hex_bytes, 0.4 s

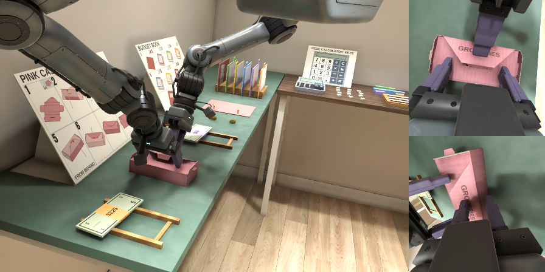R -55 440 965, -18 86 -48, 30 51 80, 36. L -77 435 911, 21 81 54, 94 0 -35, 92. Base. Camera 489, 3 37 93, 100 -9 0

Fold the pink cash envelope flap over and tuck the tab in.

7FE7A382E7E28098089DA80080080080080080006A800800800
